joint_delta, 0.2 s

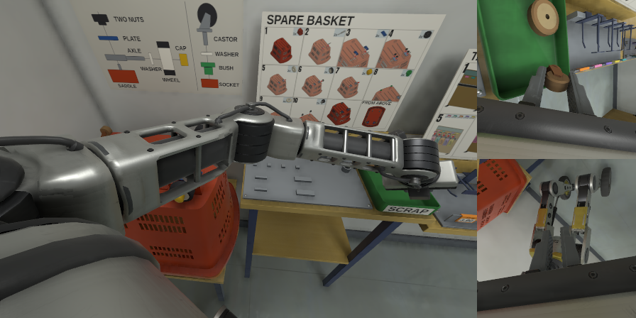R joints 121 70 -122 115 -49 79 39, 325 -222 971, -28 46 -84, -10 -89 -45, 13. L joints 74 -2 -88 62 -135 49 -85, 600 -137 866, 59 -38 -71, 12 -83 55, 30. Torso joints 371. Base. Head 35 44. Camera 107 47 1248, 59 41 -69, 57 -82 0

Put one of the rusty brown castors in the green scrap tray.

L486493493482491483501490 E499500
